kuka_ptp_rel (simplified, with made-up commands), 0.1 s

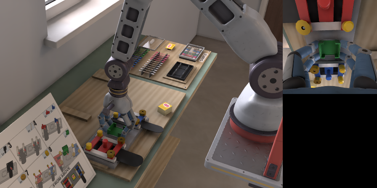R joints -9 44 124 0 12 10, 693 70 51, 0 0 -100, 100 -1 0, 47, tips 18 -32 146, 18 31 145, -18 31 146, -18 -32 146. Torso joints 462. Camera 245 1003 899, 30 -77 -56, -91 -40 6

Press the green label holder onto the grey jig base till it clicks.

PTP_REL {A1 0.04, A2 0.09, A3 -0.05, A4 0.02, A5 -0.04, A6 -0.07}
GRIP(31.7)
SET_thumb({thumb_x 0.0, thumb_y -7.1, thumb_z 1.6})
SET_index({index_x 0.0, index_y 9.9, index_z 3.3})
SET_middle({middle_x 0.0, middle_y 10.0, middle_z 4.0})
SET_ring({ring_x 0.0, ring_y -10.5, ring_z 3.4})
